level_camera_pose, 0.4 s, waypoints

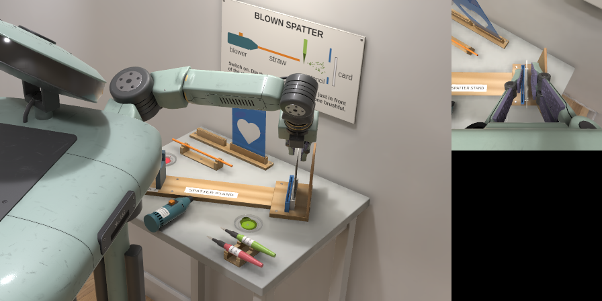R 184 811 1403, 10 83 55, 99 -1 -17, 16. Base. Camera 956, 1 50 86, 100 -2 0
R546703601510583555599499483016 B500500500

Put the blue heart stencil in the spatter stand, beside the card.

R541689609495580559600501507030
